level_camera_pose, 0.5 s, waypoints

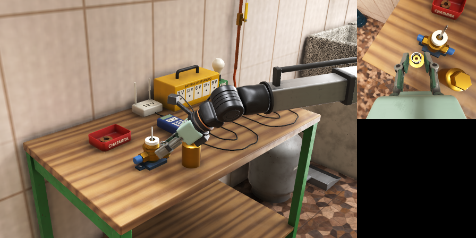R -31 506 900, -68 69 23, 32 0 95, 36. Camera 602, 1 42 91, 100 -2 0
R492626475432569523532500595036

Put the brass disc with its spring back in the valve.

R484612494429569514519500598026
